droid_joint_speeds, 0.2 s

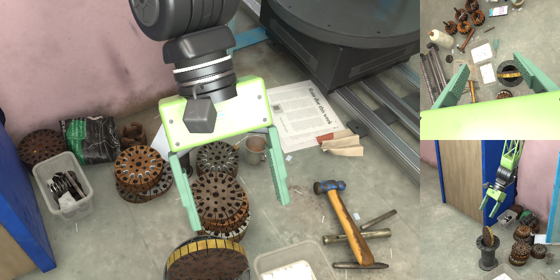R joints 5 61 108 112 34 27, 910 58 465, 39 49 -78, 67 -74 -13, 94. Torso joints 427. Camera 1135 138 880, -56 -29 -78, -47 88 0

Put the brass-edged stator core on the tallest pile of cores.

[-0.09, 0.04, -0.07, -0.35, -0.42, -0.14, 0.14, 0.000]
